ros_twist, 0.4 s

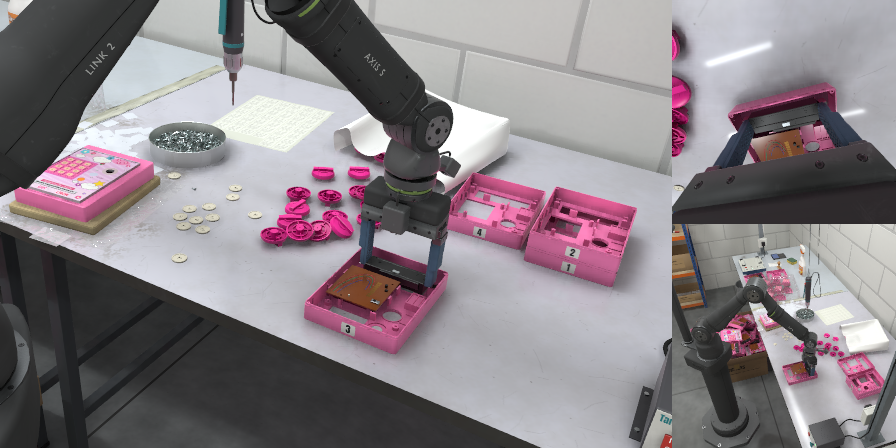R 580 199 778, 0 0 -100, 71 -71 0, 91. Camera 199 -626 1364, 28 82 -50, 96 -28 8

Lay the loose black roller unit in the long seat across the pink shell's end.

twist: {linear: {x: 0.000, y: 0.000, z: 0.000}, angular: {x: -0.01, y: 0.00, z: 0.00}}
gripper: {position: 0.106}
